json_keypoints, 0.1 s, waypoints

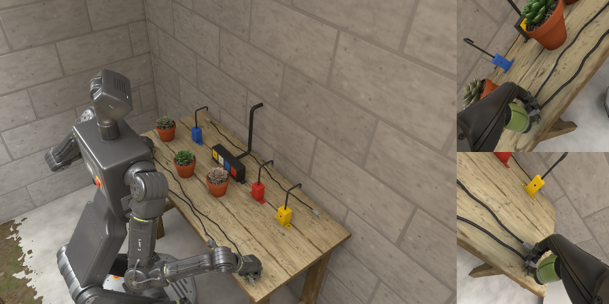R 255 -485 17, 2 -17 -98, 100 0 2, 8, tips 15 36 124, 24 58 126, 7 60 125, -10 40 61, -21 39 55. L 253 330 17, -3 13 -99, -96 26 7, 8, tips 15 -35 124, 24 -57 126, 7 -59 125, -10 -40 63, -21 -39 57. Base. Camera -263 -1043 1276, 45 61 -65, 81 -59 1
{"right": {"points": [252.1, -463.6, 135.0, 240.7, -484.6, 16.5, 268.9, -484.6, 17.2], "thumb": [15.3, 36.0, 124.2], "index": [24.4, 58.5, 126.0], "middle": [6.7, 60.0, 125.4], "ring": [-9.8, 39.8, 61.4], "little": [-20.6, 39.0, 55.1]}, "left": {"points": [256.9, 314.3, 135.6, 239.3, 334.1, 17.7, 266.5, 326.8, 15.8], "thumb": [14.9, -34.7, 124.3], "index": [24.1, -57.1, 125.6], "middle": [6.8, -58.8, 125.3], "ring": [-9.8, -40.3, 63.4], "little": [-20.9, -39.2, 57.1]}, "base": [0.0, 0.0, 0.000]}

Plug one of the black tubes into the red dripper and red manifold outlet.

{"right": {"points": [251.9, -458.6, 150.2, 242.5, -480.3, 32.2, 262.5, -480.4, 32.3], "thumb": [16.8, 52.7, 118.2], "index": [22.1, 47.3, 121.6], "middle": [5.6, 50.3, 120.6], "ring": [-9.7, 40.8, 57.9], "little": [-20.5, 39.0, 52.7]}, "left": {"points": [264.5, 315.0, 151.3, 249.8, 333.7, 33.2, 269.1, 328.7, 31.7], "thumb": [16.7, -52.8, 117.9], "index": [22.3, -47.6, 122.3], "middle": [6.1, -48.9, 121.1], "ring": [-9.8, -40.3, 60.0], "little": [-19.9, -39.2, 55.2]}, "base": [0.4, -0.1, -0.001]}
